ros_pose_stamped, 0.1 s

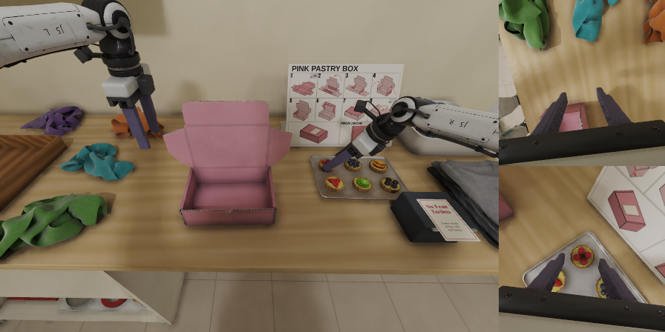R 666 -279 45, 33 33 -89, 70 -71 0, 74. L 610 273 185, 1 4 -100, 100 -1 1, 64. Base. Camera 152 0 505, 73 1 -69, 1 -100 0
right_pose: {position: {x: 0.6663, y: -0.2789, z: 0.0449}, orientation: {x: -0.898, y: -0.369, z: -0.220, w: 0.092}}
right_gripper: {position: 0.0740}
left_pose: {position: {x: 0.6097, y: 0.2733, z: 0.1848}, orientation: {x: -0.709, y: -0.705, z: -0.016, w: 0.012}}
left_gripper: {position: 0.0641}
base: {forward: 0.0000, left: 0.0000, turn_left: 0.000}

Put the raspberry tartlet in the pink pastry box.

right_pose: {position: {x: 0.6771, y: -0.2709, z: 0.0228}, orientation: {x: -0.897, y: -0.369, z: -0.224, w: 0.091}}
right_gripper: {position: 0.0710}
left_pose: {position: {x: 0.6099, y: 0.2735, z: 0.1844}, orientation: {x: -0.709, y: -0.705, z: -0.015, w: 0.012}}
